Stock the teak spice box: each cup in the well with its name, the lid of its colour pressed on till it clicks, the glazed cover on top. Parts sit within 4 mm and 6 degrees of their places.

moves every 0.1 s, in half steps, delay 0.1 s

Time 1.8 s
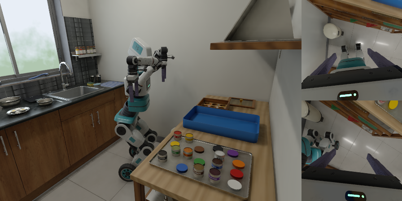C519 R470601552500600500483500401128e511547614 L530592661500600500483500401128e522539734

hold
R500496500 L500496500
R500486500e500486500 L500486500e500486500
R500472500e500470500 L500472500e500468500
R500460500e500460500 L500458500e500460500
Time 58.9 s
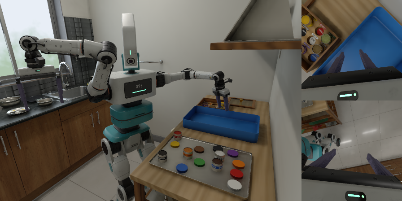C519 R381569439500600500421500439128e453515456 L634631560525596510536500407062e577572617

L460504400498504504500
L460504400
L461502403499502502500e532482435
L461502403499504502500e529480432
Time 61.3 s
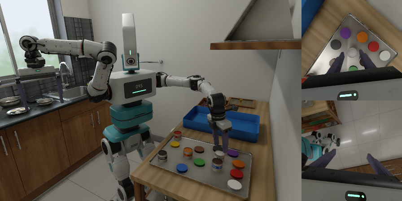C519 R381569439500600500421500439128e453515456 L588637447518598505527500404062e572568519

hold
L500526500
L500550500
L500556500
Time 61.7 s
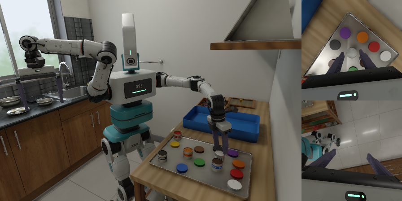C519 R381569439500600500421500439128e453515456 L588641447518598504527500404062e572569519

L500548500500500500483
L500528500
L500510500
hold
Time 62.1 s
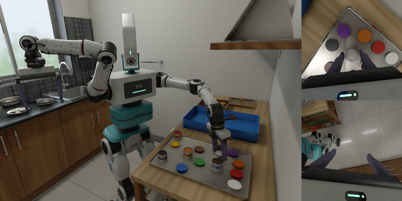C519 R381569439500600500421500439128e453515456 L588649447518598504527500404052e572574518

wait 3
L500500500500500500494
hold
hold
L500468500
L499434502
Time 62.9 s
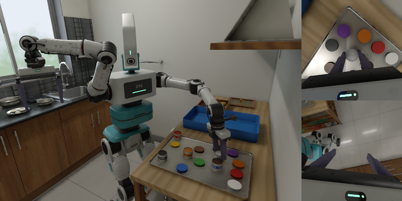C519 R381569439500600500421500439128e453515456 L588647446518598504526499404049e572573518

L502410510
L505406525
L515430554502498501500e535458551
L524462583502496501500e550470578
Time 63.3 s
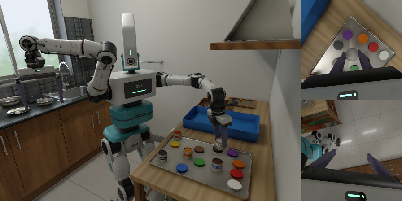C519 R381569439500600500421500439128e453515456 L589629450518598504526499404049e574565522

L527486598
L527496603501496503500
L529502604
L529502604502496501500
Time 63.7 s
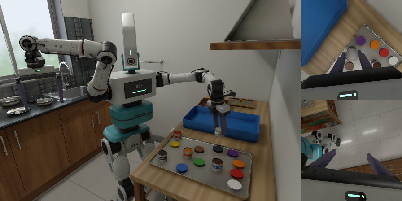C519 R381569439500600500421500439128e453515456 L595626472517598504529499404049e586561541

L529500604
L529500604502498501500
L529502604502498501500
L530502602502496501500
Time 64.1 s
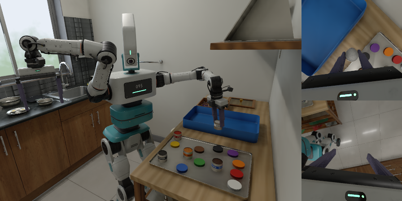C519 R381569439500600500421500439128e453515456 L602626498517598505531499405049e592563570

L530500602
L527498603502496501500
L527498603
L530500602500498500500
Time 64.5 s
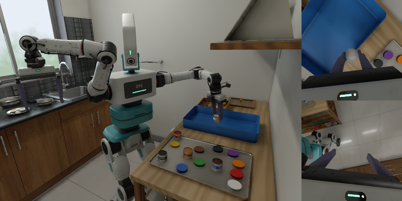C519 R381569439500600500421500439128e453515456 L608626518517598505533499406049e591565586

L530500602501496498500
L530500602
L528500601502498501500
L528500601502496501500
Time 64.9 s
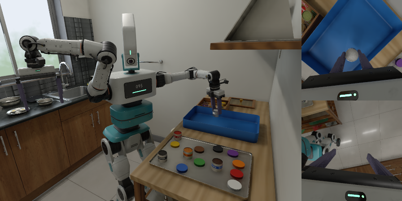C519 R381569439500600500421500439128e453515456 L615626541517598505535499406049e584570607

L529500604
L529500604
Re501500498 L528500601500496500500e455524551
L528500601
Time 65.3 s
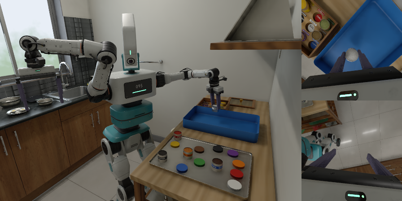C519 R381569439500600500421500439128e453515456 L621626564516598506537499407049e573573622

L530500602
L529500604503496499500
L528500601
L530502602503496499500e469514523
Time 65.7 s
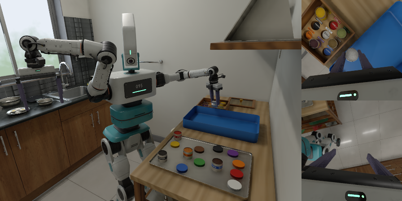C519 R381569439500600500421500439128e453515456 L627627586516599506539499408049e564578631

L530504602e473514518
L528508601501498498500e477508515
L528510601501496498500e480504513
L527510598e488504507
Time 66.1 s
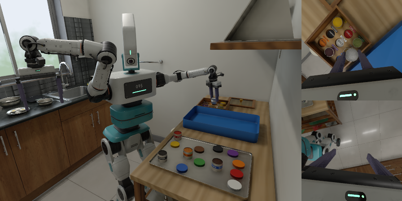C519 R381569439500600500421500439128e453515456 L634628609516599506541499409049e557580635

L526508587
L521506571503498499500
L510502538
L504500511
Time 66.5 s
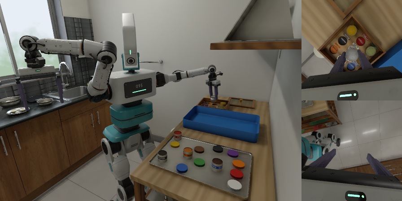C519 R381569439500600500421500439128e453515456 L638630627516598507542500409049e556580636

hold
hold
L501530498
L503558499
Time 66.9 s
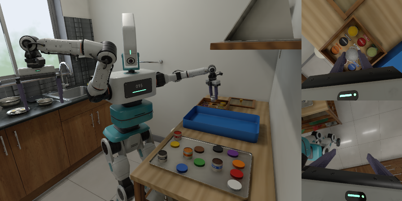C519 R381569439500600500421500439128e453515456 L639633627516598508542500409049e556580636

L503564499e495514502
L501558498
L501546498498500499500
L500534500498500499510
